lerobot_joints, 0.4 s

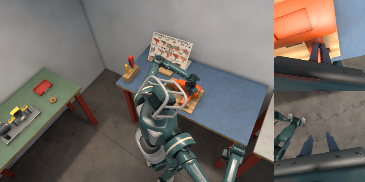R joints 72 95 -68 129 -86 92 2, 302 -389 157, 0 0 -100, 52 -85 0, 38. L joints 100 46 -110 108 -88 76 61, 444 196 98, 2 1 -100, 0 -100 -1, 8. Torso joints 427. Base. Camera -237 -529 1471, 18 58 -80, 89 -44 -12
{"right_j1.pos": 72.3, "right_j2.pos": 95.5, "right_j3.pos": -68.2, "right_j4.pos": 128.7, "right_j5.pos": -85.9, "right_j6.pos": 92.2, "right_j7.pos": 2.1, "right_grip.pos": 34, "left_j1.pos": 100.4, "left_j2.pos": 45.5, "left_j3.pos": -109.8, "left_j4.pos": 107.5, "left_j5.pos": -87.9, "left_j6.pos": 76.1, "left_j7.pos": 60.5, "left_grip.pos": 7, "t1.pos": 427.1, "forward.pos": 0.0, "left.pos": 0.0, "turn_left.pos": 0.0}

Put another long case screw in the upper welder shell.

{"right_j1.pos": 72.3, "right_j2.pos": 95.4, "right_j3.pos": -68.2, "right_j4.pos": 128.7, "right_j5.pos": -85.9, "right_j6.pos": 92.2, "right_j7.pos": 2.1, "right_grip.pos": 34, "left_j1.pos": 100.2, "left_j2.pos": 45.5, "left_j3.pos": -109.9, "left_j4.pos": 107.5, "left_j5.pos": -88.2, "left_j6.pos": 75.8, "left_j7.pos": 60.6, "left_grip.pos": 21, "t1.pos": 426.9, "forward.pos": 0.2, "left.pos": 0.0, "turn_left.pos": 0.0}
